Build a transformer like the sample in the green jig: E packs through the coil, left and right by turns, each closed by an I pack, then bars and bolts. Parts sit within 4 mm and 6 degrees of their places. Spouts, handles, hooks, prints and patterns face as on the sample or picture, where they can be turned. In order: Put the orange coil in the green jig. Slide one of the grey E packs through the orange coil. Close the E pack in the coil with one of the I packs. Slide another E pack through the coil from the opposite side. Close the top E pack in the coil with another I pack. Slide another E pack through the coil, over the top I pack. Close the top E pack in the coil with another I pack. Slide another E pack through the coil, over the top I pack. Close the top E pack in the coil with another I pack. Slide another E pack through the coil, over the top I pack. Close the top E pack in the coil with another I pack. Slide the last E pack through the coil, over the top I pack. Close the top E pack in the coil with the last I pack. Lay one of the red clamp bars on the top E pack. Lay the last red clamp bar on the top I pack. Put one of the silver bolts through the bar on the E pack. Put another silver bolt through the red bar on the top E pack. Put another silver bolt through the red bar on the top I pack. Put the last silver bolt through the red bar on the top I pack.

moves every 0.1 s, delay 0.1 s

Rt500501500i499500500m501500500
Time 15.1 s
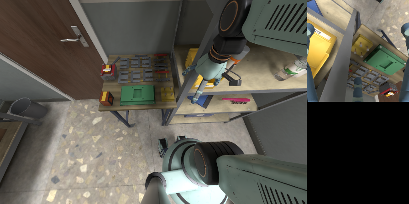C565 R550592314500600500401500487142t500418647i571541647m429541647e553502231

R497501500t500512500i490494500m510494500
R493503499500501499500
R486509497500502499500t500510499i491495499m509495499
R476515495t500507499i491495499m509495499
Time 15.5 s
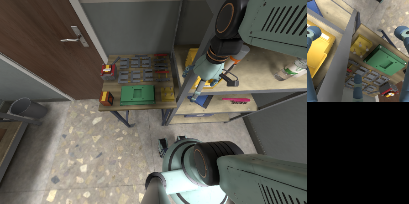C565 R548593313501600500401501488125t500429647i561535647m439535647e554502231

R468521493500501499500t500506500i490495500m510495500
R462525493500502499500t500505500i491495500m509495500
R460527492500502500500t500506500i495497500m505497500
R460527493500502500500t500507500i497498500m503498500
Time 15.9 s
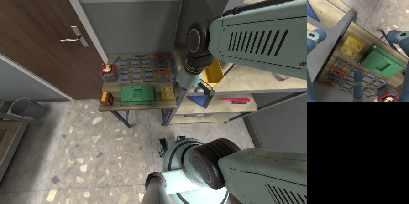C565 R534603311503600500401503490105t500437647i551530647m449530647e558502236

R460528493t500500501i495497500m505497500
R460528494500502500500t500508501i483490499m517490499
R460527496500502500500t500503500i501500500m499500500
R459527499500503499500t500509499i494497500m506497500
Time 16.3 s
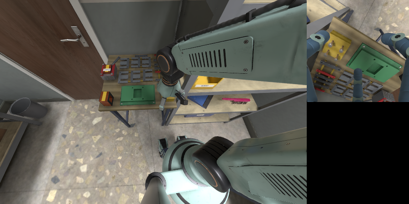C565 R516615308505600500400505493085t500443647i541524646m459524646e556502248

R461526502500504499500t500499499i508505500m492505500
R464524503500504499500
R473518502500503499500
R482512501
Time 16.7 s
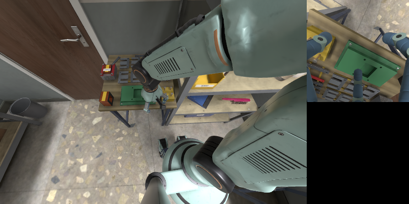C565 R500625308508600500400508498093t500445646i547527647m453527647e545504263

R491506500500501501500
R496502500i501500500m499500500
hold
hold
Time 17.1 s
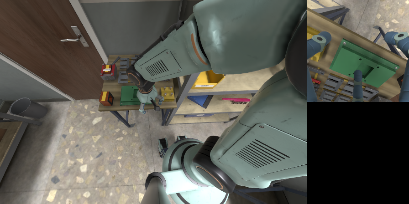C565 R496628308507600500400507499096t500444646i548528646m452528646e540506267

hold
B500501500
B502504500
B504509500
B505513500
B506517500
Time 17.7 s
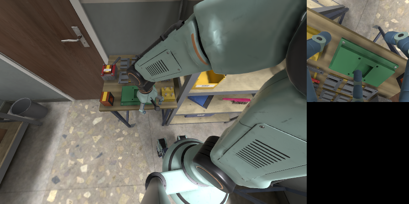C565 R496628309507600500400507499096t500444646i548528646m452528646e540506267

B508521500
B510525500
B511528500
B511530500
